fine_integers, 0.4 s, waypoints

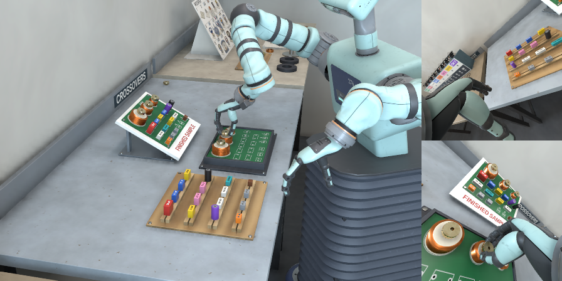R 502 -37 909, 0 0 -100, 68 -73 0, 17, tips 12 23 105, 18 53 106, 3 53 105. L 475 471 994, 0 0 -100, -100 1 0, 81, tips 13 10 103, 18 -89 104, 3 -90 105. Base. Camera 932 1358 1538, -24 -88 -41, -97 26 1
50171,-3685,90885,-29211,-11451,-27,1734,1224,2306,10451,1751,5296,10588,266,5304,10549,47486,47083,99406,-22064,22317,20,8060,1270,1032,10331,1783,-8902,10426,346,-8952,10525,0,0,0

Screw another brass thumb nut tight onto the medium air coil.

50053,-3768,90825,-31329,2177,-26,234,1595,4348,9840,1669,3951,10142,326,4710,10328,47477,47067,99418,-22063,22316,19,8060,1268,1032,10331,1783,-8902,10427,346,-8952,10525,-2,-21,3
